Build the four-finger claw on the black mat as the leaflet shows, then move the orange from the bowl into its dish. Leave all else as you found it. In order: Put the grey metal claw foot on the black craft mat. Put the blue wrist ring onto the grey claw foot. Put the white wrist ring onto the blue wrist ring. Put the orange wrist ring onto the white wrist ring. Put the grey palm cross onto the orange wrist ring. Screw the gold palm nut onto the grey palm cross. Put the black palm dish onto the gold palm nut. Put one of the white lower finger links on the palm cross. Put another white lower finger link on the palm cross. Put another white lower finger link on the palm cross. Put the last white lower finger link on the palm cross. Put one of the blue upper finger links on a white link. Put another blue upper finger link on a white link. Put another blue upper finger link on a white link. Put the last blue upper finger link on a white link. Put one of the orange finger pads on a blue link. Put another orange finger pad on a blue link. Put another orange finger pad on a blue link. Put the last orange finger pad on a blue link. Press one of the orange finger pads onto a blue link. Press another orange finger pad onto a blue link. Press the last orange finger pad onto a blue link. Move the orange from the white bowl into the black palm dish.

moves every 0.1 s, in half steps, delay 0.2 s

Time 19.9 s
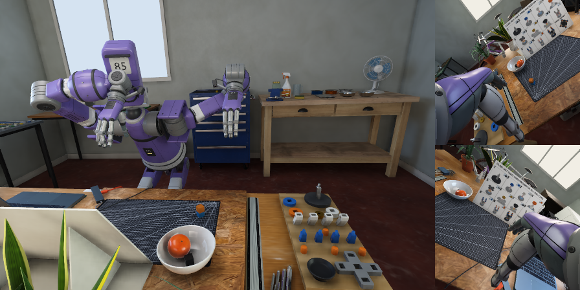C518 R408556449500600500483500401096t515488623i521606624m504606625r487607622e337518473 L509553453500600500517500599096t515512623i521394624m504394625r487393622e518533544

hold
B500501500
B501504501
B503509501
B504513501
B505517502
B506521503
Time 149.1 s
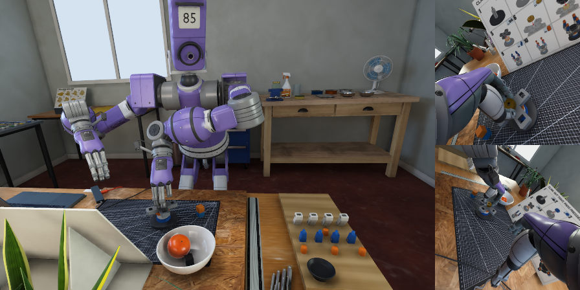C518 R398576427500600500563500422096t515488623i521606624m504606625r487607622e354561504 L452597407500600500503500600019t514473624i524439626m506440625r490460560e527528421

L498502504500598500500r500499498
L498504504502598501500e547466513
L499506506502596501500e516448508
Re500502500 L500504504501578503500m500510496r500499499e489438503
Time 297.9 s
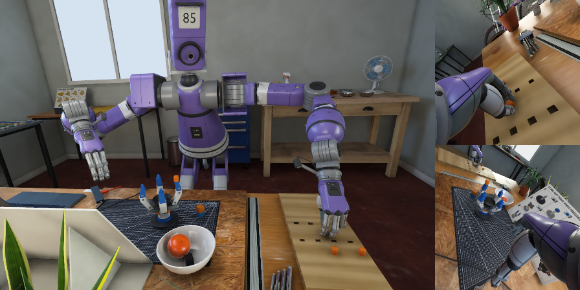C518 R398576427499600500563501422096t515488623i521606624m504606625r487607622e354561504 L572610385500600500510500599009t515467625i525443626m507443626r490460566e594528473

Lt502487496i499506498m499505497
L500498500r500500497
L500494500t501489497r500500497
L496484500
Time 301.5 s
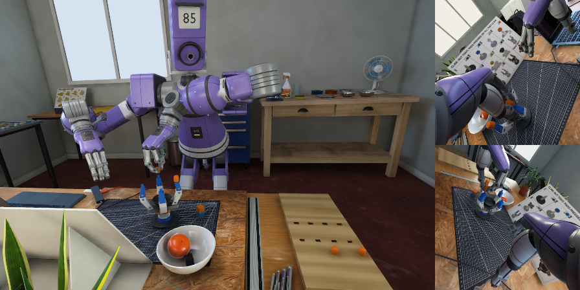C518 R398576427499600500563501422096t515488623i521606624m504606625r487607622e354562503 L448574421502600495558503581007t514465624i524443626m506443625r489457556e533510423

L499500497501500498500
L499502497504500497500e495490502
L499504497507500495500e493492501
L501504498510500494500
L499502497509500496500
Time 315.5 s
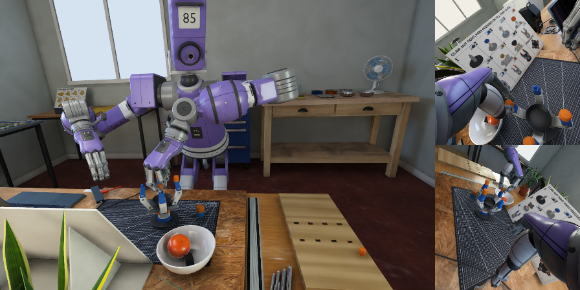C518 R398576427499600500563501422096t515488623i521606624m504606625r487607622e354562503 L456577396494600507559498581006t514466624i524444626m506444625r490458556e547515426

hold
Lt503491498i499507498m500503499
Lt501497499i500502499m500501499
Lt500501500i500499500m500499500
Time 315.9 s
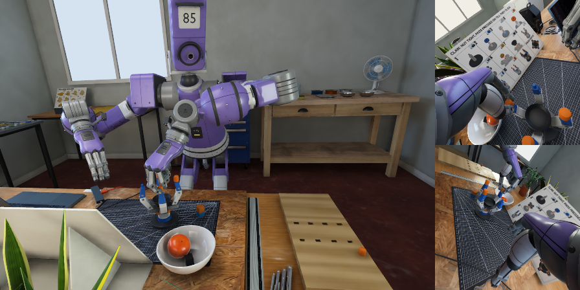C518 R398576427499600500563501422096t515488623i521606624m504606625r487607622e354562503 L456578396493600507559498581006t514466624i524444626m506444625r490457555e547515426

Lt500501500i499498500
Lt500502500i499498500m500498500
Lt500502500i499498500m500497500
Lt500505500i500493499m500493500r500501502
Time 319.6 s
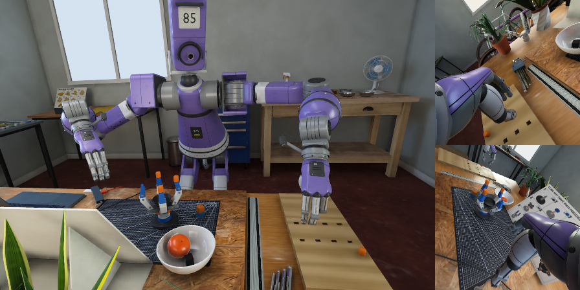C518 R398576427499600500563500422096t515488623i521606624m504606625r487607622e354562503 L556590373498600502522499598028t515475624i523432626m506432625r490460566e589524463

L596534480499488497500
L589532481496490498500e494510486
L572528483496492498500e491506482
L551520488499494497500
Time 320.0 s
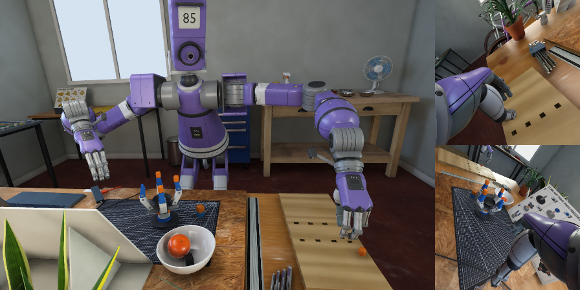C518 R399576427499600500563500422096t515488623i521606624m504606625r487607622e354562503 L579598368499600501513499599028t515475624i523432626m506432625r490460566e589527462

L532514494499496497500
L515506497
L505500498
hold
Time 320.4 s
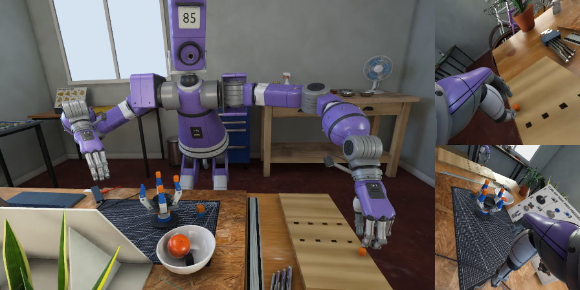C518 R398576427499600500563501422096t515488623i521606624m504606625r487607622e354561504 L587602366501600500510500600028t515475624i523432626m506432625r490460566e587529460

hold
L500506500
L500512500501500503500
L498522499
L496530498
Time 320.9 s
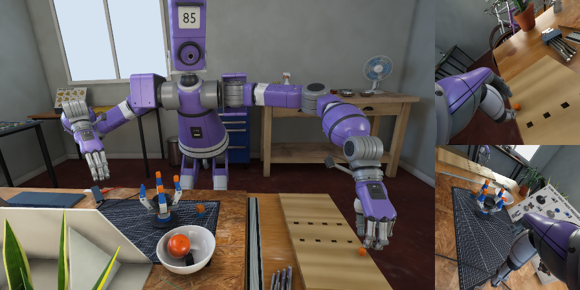C518 R398576427499600500563501422096t515488623i521606624m504606625r487607622e354561504 L587603366500600500510500600028t515475624i523432626m506432625r490460566e587529459

L498530499
L500526500
L500518500
L500512500
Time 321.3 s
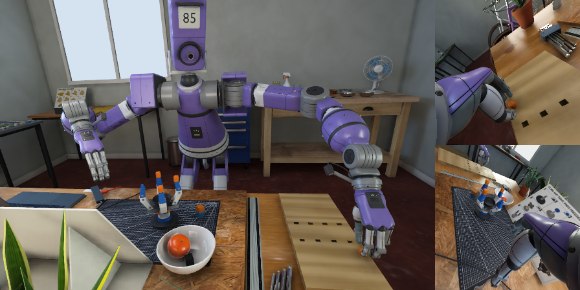C518 R398576427499600500563501422096t515488623i521606624m504606625r487607622e354561504 L587609366499600500510500600028t515475624i523432626m506432625r490460566e586532458

hold
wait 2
Lt500495500i500506500m500505500
hold
Lt500495500i500506500m500505500
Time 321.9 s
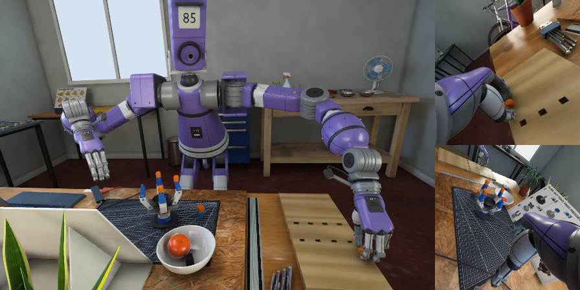C518 R398576427499600500563501422096t515488623i521606624m504606625r487607622e354561504 L587610366500600500510500600027t515475624i523432626m506432625r490460566e586533457

Lt500496500i500506500m500505500
Lt500496500i500506500m500505500
Lt500496500i500506500m500505500
Lt500501500i500503500m500505500
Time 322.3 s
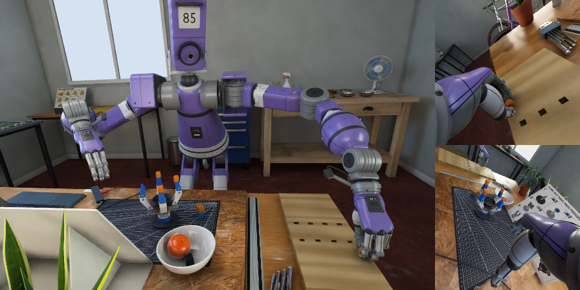C518 R398576427499600500563501422096t515488623i521606624m504606625r487607622e354561504 L587610366500600500510500600014t515469624i524440626m506439625r490460566e586533457

Lt500501500i500501499m500505500
Lm500505500
Lt500497499i500503499m500500499
Lt501492498i499505499m500501499r500500499
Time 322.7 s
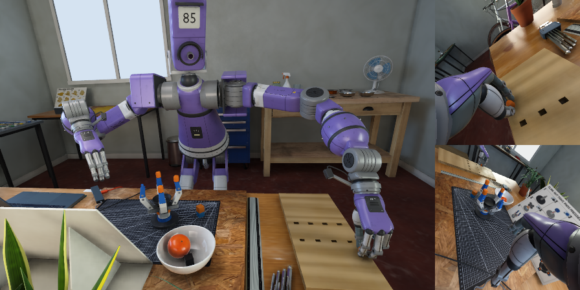C518 R398576427499600500563501422096t515488623i521606624m504606625r487607622e354561504 L587610366500600500510500600010t515470625i524443626m506445626r490460566e586533457

Lt501491498r500500497
L500498500t501493499m500502499
L500494500i499505499m500503499r500500497
L495484502t501493498i499506498m500503498r500500497
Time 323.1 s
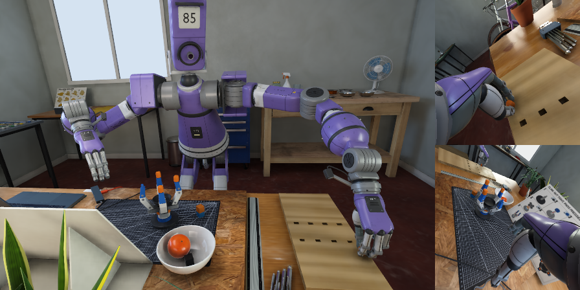C518 R398576427499600500563501422096t515488623i521606624m504606625r487607622e354561504 L587610366500600500510500600008t515468624i524444626m506445625r490460565e586533457

L485474503t501492497m500503498
L469466508500502500500t501491497r500500497
L448460513500506500500m500502499r500499497
L428458517501508498500t502491498m500503499
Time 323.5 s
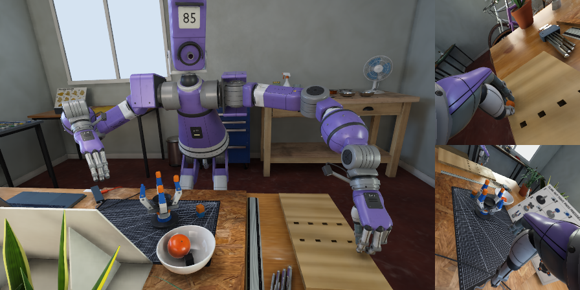C518 R398576427499600500563501422096t515488623i521606624m504606625r487607622e354561504 L584606366500600500510500600007t514468624i524445626m506445625r490460561e587530460

L417462520501508498500t502490497r500499498e509478514
L409464523500510500500t503489497i498506498m500504499r500499498e506480510
L405464522502510501500t503488497m500504498
L404466524503510499500r500499499
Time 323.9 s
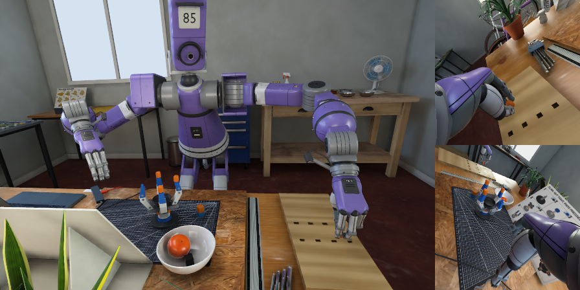C518 R398576427499600500563501422096t515488623i521606624m504606625r487607622e354562503 L568597371501600500516500599007t514467624i524445626m506445625r490459557e590525463

L404466524501510498500t502489497i499507497r500499499
L402468523502510501500
L402468523502510501500
L405470522503510499500e485482472
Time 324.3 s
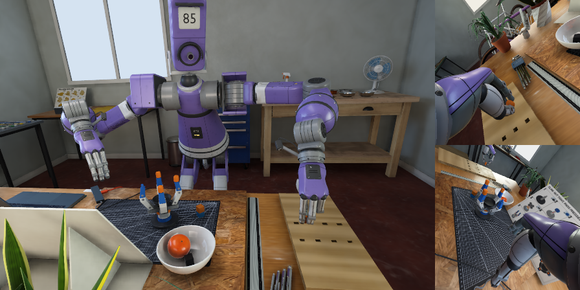C518 R398576427499600500563501422096t515488623i521606624m504606625r487607622e354562503 L547590376502600500523499597006t515467624i524445626m506445625r490457556e589524462

L402470523501510498500e479480467
L402470523500510500500e476480465
L404472524502510501500e471480460
L404472524503510499500e465480455
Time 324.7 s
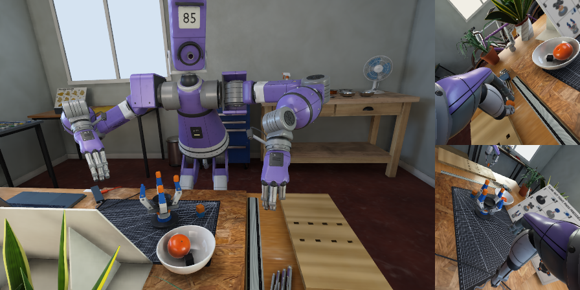C518 R398576427499600500563501422096t515488623i521606624m504606625r487607622e354562503 L526583382503600501530498595006t515466624i524445625m506445625r490457556e584520455

L402472523501510498500e460480452
L402474523500512500500e453480451
L402476523502512501500e449480451
L404478524502510501500e444474452
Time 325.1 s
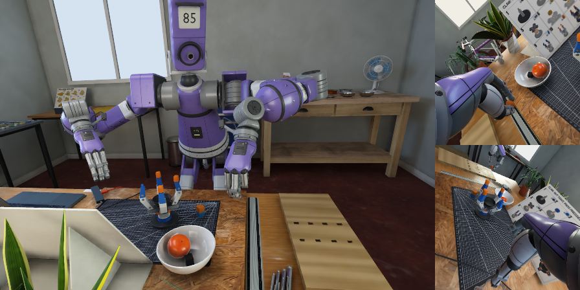C518 R398576427499600500563501422096t515488623i521606624m504606625r487607622e354561504 L504577388504600501538497593006t515466624i524445625m506445625r490457556e576515445

L401478525503510499500t502491497m500503499
L401478525501510498500t502492498i498506498m500502499
L399478524500510500500t502493498
L402484523500510500500t502492498e421478461
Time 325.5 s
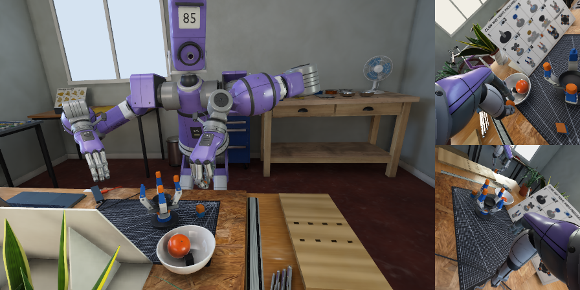C518 R399576427499600500563501422096t515488623i521606624m504606625r487607622e354562503 L482572393505600502545496589006t515467624i524445625m507445625r490457556e561510435

L399490524500510500500
L402498523500510500500
L404508524503510499500r500500501
L415514521502510501500e421502479
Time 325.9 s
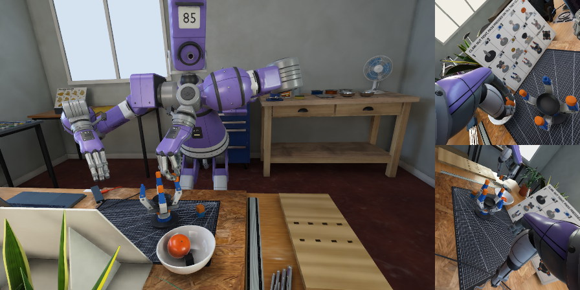C518 R398576427499600500563501422096t515488623i521606624m504606625r487607622e354561504 L460569399505600502552496586007t515467624i524445625m507445625r490457556e543507427

L427520518500508500500
L448518513500506500500
L469514508
L485510503
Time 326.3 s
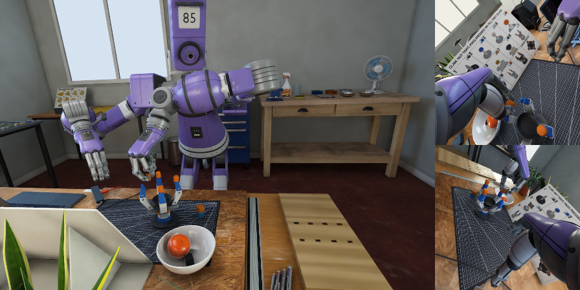C518 R398576427499600500563501422096t515488623i521606624m504606625r487607622e354561504 L443572404507600503557494582007t515467624i524445625m507445625r490457556e528508423

hold
hold
hold
L500500500501500498500
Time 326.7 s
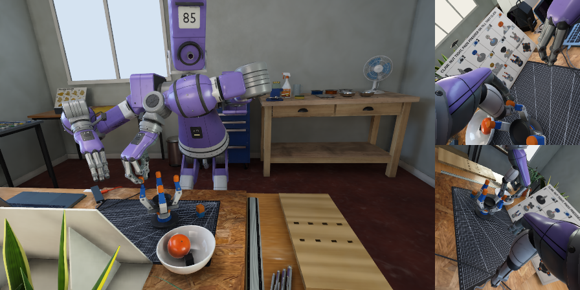C518 R398576427499600500563501422096t515488623i521606624m504606625r487607622e354561504 L440574405506600503558494582007t515467624i524445626m507445625r490457556e526509423

L499502497505500496500
L498504495509500491500
L499504497512500490500
L499502497509500491500
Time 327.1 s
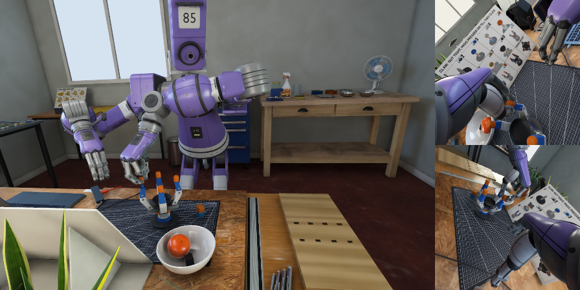C518 R399576427499600500563501422096t515488623i521606624m504606625r487607622e354561504 L440574404509600505557491581007t515467624i524444626m507445625r490457556e525509423

L499502497507498495500
L498500499504498497500
L500500500
hold
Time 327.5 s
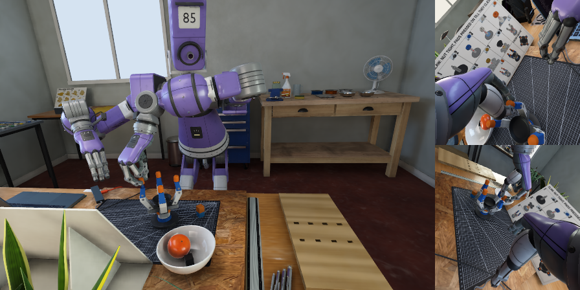C518 R398576427499600500563501422096t515488623i521606624m504606625r487607622e354561504 L440575404514598512556482581008t515467624i524444626m507445625r490457556e522509422

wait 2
L500502500
L500504500
L501506498
L503508499
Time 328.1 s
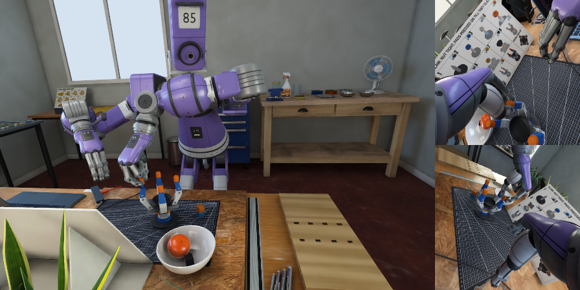C518 R398576427499600500563501422096t515488623i521606624m504606625r487607622e354561504 L440575404514598512556482581008t515467624i524444626m507445625r490457556e522509422

L502510501
L500510500t503492498m499502500
L500508500
hold
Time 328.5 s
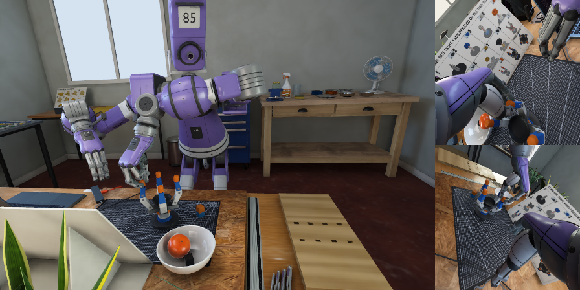C518 R398576427499600500563501422096t515488623i521606624m504606625r487607622e354561504 L440577404514598512556482581008t515467624i524444626m506445625r490457556e522511422

hold
hold
Lt501496499i499503499m500501500
Lt499500500i500501500m501500500
Lt500501500i500499500m500499500
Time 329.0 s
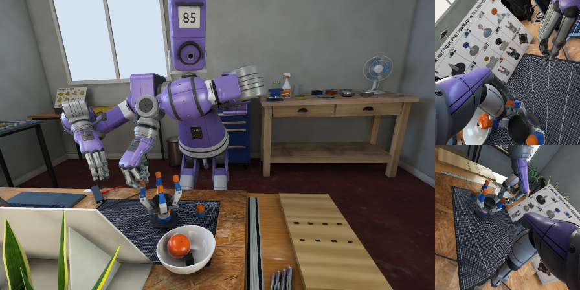C518 R398576427499600500563501422096t515488623i521606624m504606625r487607622e354561504 L440577404514598512556482581007t515468624i524444626m506445625r490457556e522511422

Lt500501500i500498500m500498500
Lt501502500i500497500m499497500
Lt501503500i500497500m500496500
Lt500507500i500491500m500490500r500501503
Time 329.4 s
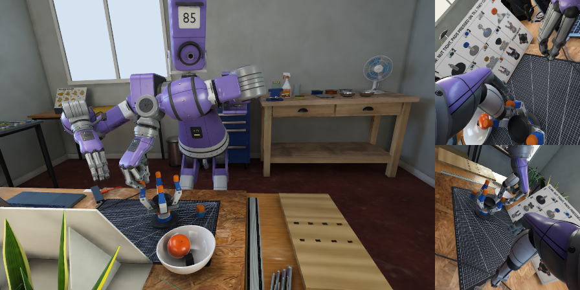C518 R398576427499600500563501422096t515488623i521606624m504606625r487607622e354561504 L440577404514598512556482581011t515469625i524443626m506444625r490457556e522511422

Lt500504500r500501505
Lt500501500r500501505
Lr500501505
Lr500501505
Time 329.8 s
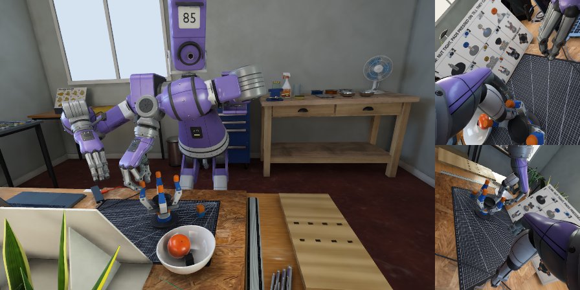C518 R398576427499600500563501422096t515488623i521606624m504606625r487607622e354561504 L440577404514598512556482581025t515475625i524434626m506435625r490458560e522511422

hold
Lm501500500
hold
L500498500
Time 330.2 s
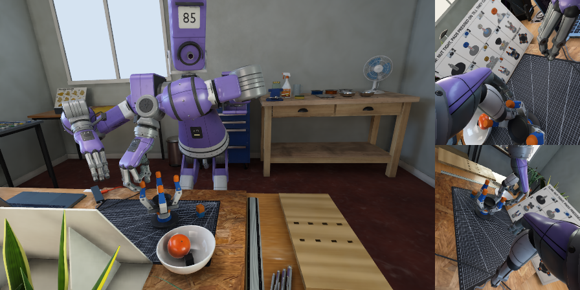C518 R398576427499600500563501422096t515488623i521606624m504606625r487607622e354561504 L440577404514598512556482581025t515474625i524433626m506434626r490459566e522511422

L500496500499500502500
L500492500498500504500
L502486501495500506500e512486504
L501480503490500511500
L503476504487500516500
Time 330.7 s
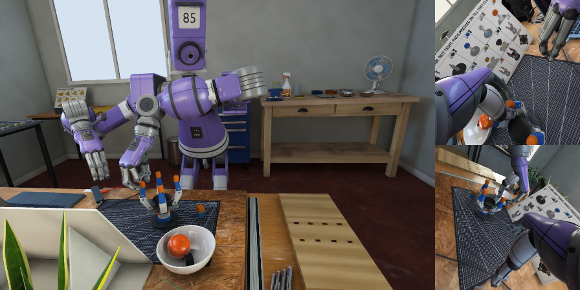C518 R398576427499600500563501422096t515488623i521606624m504606625r487607622e354562504 L440576404512599511556484581025t515474625i524433626m507434626r490459566e523509422

L501478503487500516500
L502486501490500511500
L501492503495500506500
L499498502498500504500
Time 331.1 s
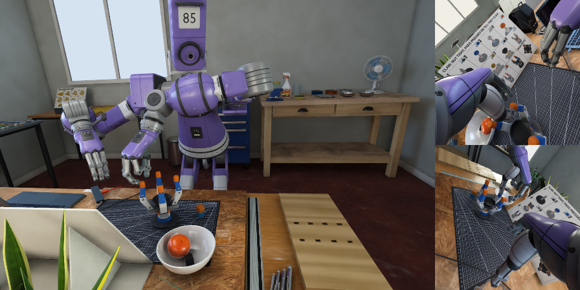C518 R399576427499600500563500422096t515488623i521606624m504606625r487607622e354562504 L440571404502600501557498582025t515474625i524433626m507434626r490459566e529508423

L500500500
hold
hold
Lt500494500i500507500m500506500
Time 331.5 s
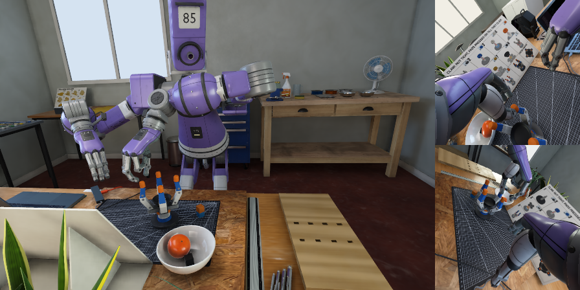C518 R398576427499600500563501422096t515488623i521606624m504606625r487607622e354562504 L440571404499600500557501582025t515474625i524433626m507434626r490459566e529509423

hold
Lt500494500i500507500m500506500
Lt500494500i499507500m500506500
Lt500495500i500507500m500506500
